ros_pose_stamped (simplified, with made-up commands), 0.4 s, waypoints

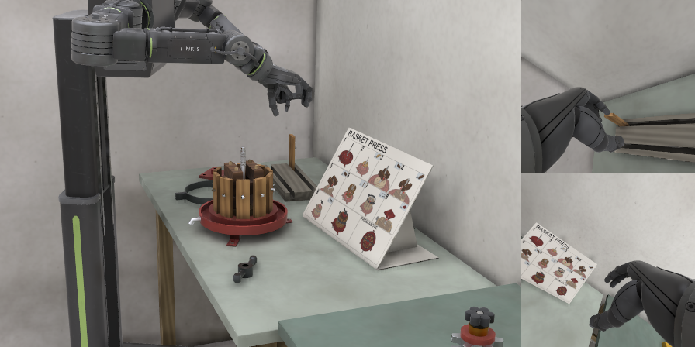R 492 -329 450, 20 19 -96, 89 38 26, 59, tips 12 4 105, 20 75 105, 6 75 106, -9 34 55, -18 33 50. L 409 455 259, 5 -5 -100, -63 -77 1, 27, tips 12 -12 105, 12 -67 105, 5 -37 63, -8 -34 55, -18 -33 50. Base. Camera 605 -2062 847, -10 95 -31, 99 11 1
right_pose: {position: {x: 0.4916, y: -0.3291, z: 0.4503}, orientation: {x: 0.539, y: 0.831, z: 0.134, w: 0.034}}
right_gripper: {position: 0.0586}
right_thumb: {thumb_x: 0.0125, thumb_y: 0.0038, thumb_z: 0.1047}
right_index: {index_x: 0.0205, index_y: 0.0751, index_z: 0.1054}
right_middle: {middle_x: 0.0057, middle_y: 0.0748, middle_z: 0.1056}
right_ring: {ring_x: -0.0086, ring_y: 0.0343, ring_z: 0.0553}
right_little: {little_x: -0.0176, little_y: 0.0331, little_z: 0.0500}
left_pose: {position: {x: 0.4089, y: 0.4550, z: 0.2594}, orientation: {x: 0.941, y: -0.335, z: 0.031, w: 0.016}}
left_gripper: {position: 0.0269}
left_thumb: {thumb_x: 0.0124, thumb_y: -0.0123, thumb_z: 0.1046}
left_index: {index_x: 0.0122, index_y: -0.0669, index_z: 0.1054}
left_middle: {middle_x: 0.0047, middle_y: -0.0367, middle_z: 0.0625}
left_ring: {ring_x: -0.0082, ring_y: -0.0340, ring_z: 0.0554}
left_little: {little_x: -0.0177, little_y: -0.0327, little_z: 0.0499}
base: {forward: 0.0000, left: 0.0000, turn_left: 0.000}

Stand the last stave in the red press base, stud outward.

right_pose: {position: {x: 0.4916, y: -0.3291, z: 0.4503}, orientation: {x: 0.539, y: 0.831, z: 0.134, w: 0.033}}
right_gripper: {position: 0.0588}
right_thumb: {thumb_x: 0.0123, thumb_y: 0.0039, thumb_z: 0.1047}
right_index: {index_x: 0.0204, index_y: 0.0750, index_z: 0.1054}
right_middle: {middle_x: 0.0057, middle_y: 0.0750, middle_z: 0.1056}
right_ring: {ring_x: -0.0086, ring_y: 0.0343, ring_z: 0.0547}
right_little: {little_x: -0.0181, little_y: 0.0332, little_z: 0.0495}
left_pose: {position: {x: 0.4278, y: 0.5123, z: 0.2395}, orientation: {x: 0.995, y: -0.099, z: 0.017, w: 0.004}}
left_gripper: {position: 0.0277}
left_thumb: {thumb_x: 0.0124, thumb_y: -0.0122, thumb_z: 0.1046}
left_index: {index_x: 0.0121, index_y: -0.0663, index_z: 0.1056}
left_middle: {middle_x: 0.0047, middle_y: -0.0368, middle_z: 0.0627}
left_ring: {ring_x: -0.0082, ring_y: -0.0340, ring_z: 0.0555}
left_little: {little_x: -0.0175, little_y: -0.0326, little_z: 0.0498}
base: {forward: 0.0001, left: 0.0001, turn_left: 0.000}
